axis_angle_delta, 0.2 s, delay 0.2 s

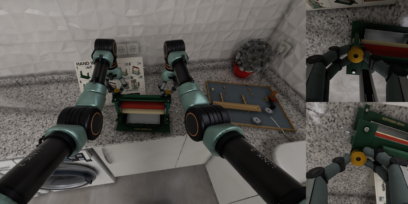R 660 -81 235, 0 0 -100, -29 96 0, 20, tips 0 -19 145, 12 18 146, -12 19 146. L 670 189 235, 0 1 -100, 2 -100 -1, 20, tips 0 18 145, 12 -20 147, -12 -17 146. Base. Head 0 49. Camera 134 1 757, 66 0 -75, 0 -100 0

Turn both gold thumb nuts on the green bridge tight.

right position: -0.1 0.0 0.1; rotation: 0.00 -0.01 -1.00 49.8; gripper: 0.5; thumb: 0.0 1.7 -0.7; index: 0.0 -1.3 -0.5; middle: 0.0 -1.4 -0.5
left position: 0.0 0.0 0.1; rotation: -0.01 0.00 -1.00 49.3; gripper: 0.5; thumb: 0.0 -0.9 -0.3; index: 0.0 1.0 -0.3; middle: 0.0 0.7 -0.2
base: 0.0 0.0 0.0
head: -0.1 -0.1
